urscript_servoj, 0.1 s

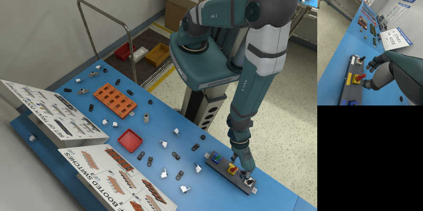R joints -92 47 121 -26 -6, 34 503 100, 6 3 -100, -11 99 3, 35, tips 15 22 125, 24 72 126, 6 72 126. Torso joints 857. Base. Camera 415 581 870, -18 -50 -85, -95 30 2
servoj([-1.6000, 0.8203, 2.1086, -0.4621, -0.1064])
rq_move(162)
set_thumb([0.015, 0.022, 0.125])
set_index([0.024, 0.072, 0.126])
set_middle([0.006, 0.072, 0.126])
set_torso([0.857])
set_base([0.000, 0.000, 0.0000])

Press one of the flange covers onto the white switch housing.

servoj([-1.5446, 0.7550, 2.1797, -0.4504, -0.0962])
rq_move(161)
set_middle([0.006, 0.072, 0.125])
set_base([0.000, 0.000, -0.0001])
